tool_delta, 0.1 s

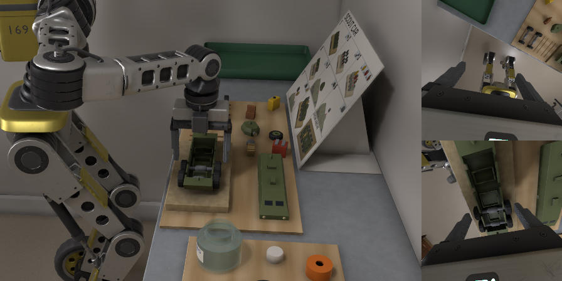R -13 584 959, 0 100 0, 100 0 -6, 95. L -112 320 1489, 0 100 0, 16 0 -99, 110. Base. Camera 662, 1 50 87, 100 -1 0

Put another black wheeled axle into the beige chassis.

R532501492 L500500500
